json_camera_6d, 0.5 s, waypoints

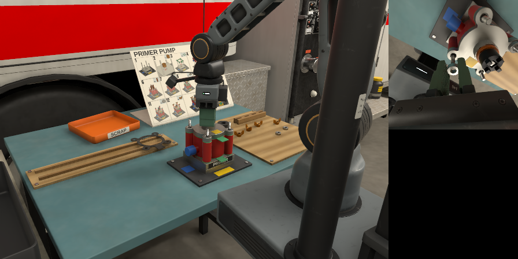R 35 -26 849, -1 92 40, 14 -39 91, 18. Base. Camera 466, 1 -92 -39
{"arm": {"position": [0.035, -0.026, 0.849], "rotation": [-0.990, -0.063, 0.125, 0.140, -0.393, 0.909], "gripper": 0.018}, "base": [0.000, 0.000, 0.000]}

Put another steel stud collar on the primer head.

{"arm": {"position": [0.034, -0.015, 0.853], "rotation": [-0.989, -0.066, 0.133, 0.148, -0.384, 0.911], "gripper": 0.000}, "base": [0.000, 0.000, 0.000]}
